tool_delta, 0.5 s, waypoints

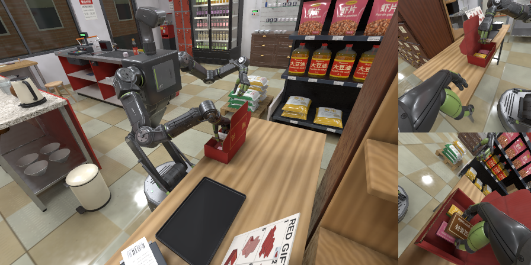R 77 561 790, 9 99 -6, 56 0 83, 50, tips 15 14 124, 24 79 125, 6 79 126, -10 43 56, -22 41 51. L 222 511 1207, -40 91 -13, -30 1 95, 44, tips 15 -17 124, 23 -76 126, 6 -76 125, -10 -40 66, -22 -39 60. Base. Camera 1477, -4 56 83, 100 7 0

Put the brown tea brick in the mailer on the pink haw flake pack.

R500511500499500498485t501513498i500494500m500494499r500500500l501500500 L501500500500500500500t500499500i500500500m500500500r500500500l500500499 B500500500
